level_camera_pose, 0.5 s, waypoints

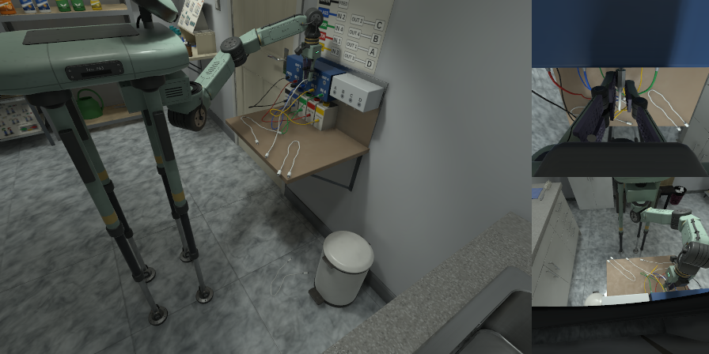R 215 438 1301, 4 100 3, 51 0 -86, 12. Base. Camera 1495, 2 63 78, 100 -2 0
R554609575504600503551500414012 B500500500

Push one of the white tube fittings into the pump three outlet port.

R558609578504600503552501414000
